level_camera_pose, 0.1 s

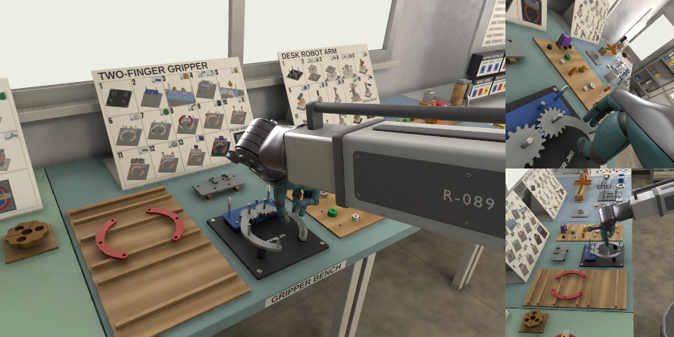R 107 471 670, 8 100 -5, 69 -2 73, 27, tips 15 26 122, 23 68 123, 6 68 123, -9 32 78, -18 32 70. Base. Camera 510, 2 48 88, 100 -5 0
R527618418508600495569498573027t500500500i500500500m500500500r500500500l500500500 B500500500

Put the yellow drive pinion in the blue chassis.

R527615418508600496567498574027i500501500r500499499l500500501
